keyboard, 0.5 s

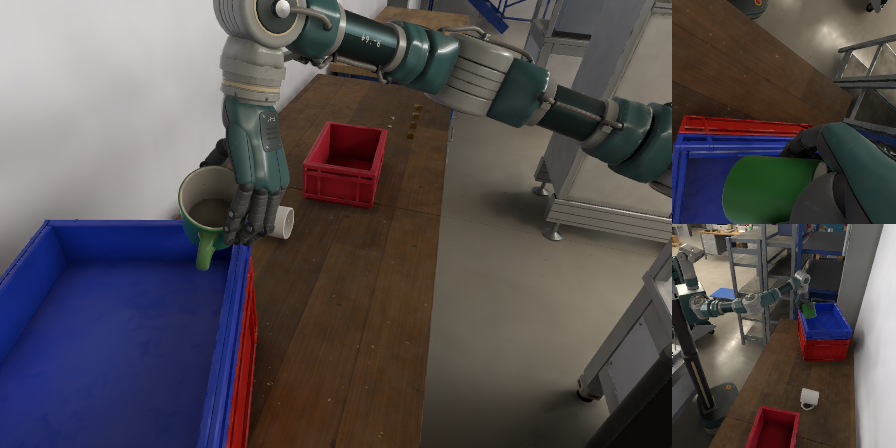R -120 292 421, -64 77 7, 64 58 -50, 68, tips 16 7 125, 22 88 126, 5 91 125, -12 90 122, -28 92 108. Camera 1558, 4 60 80, 100 -6 0

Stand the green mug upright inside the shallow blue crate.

> a33 r1 s60 k15 e14 l1 x15
